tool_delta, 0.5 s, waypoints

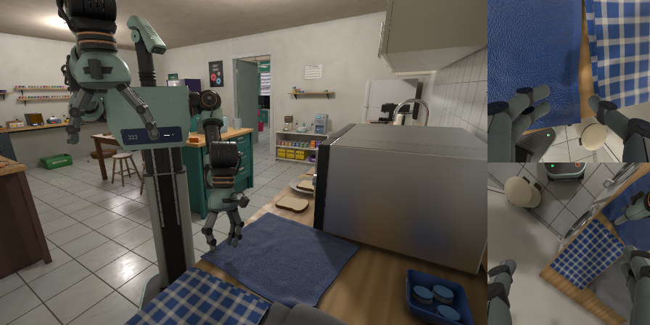R -258 73 465, 0 100 0, 98 0 21, 126, tips 0 -75 146, 12 74 147, -12 74 147. L -65 382 539, -3 96 -29, -67 -23 -71, 47, tips 0 33 146, 12 -31 147, -12 -31 146. Camera 1347, -1 29 96, 100 3 0

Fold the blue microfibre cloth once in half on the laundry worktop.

R500500500500500500500 L495490531536503504499t500500500i500500500m500501500
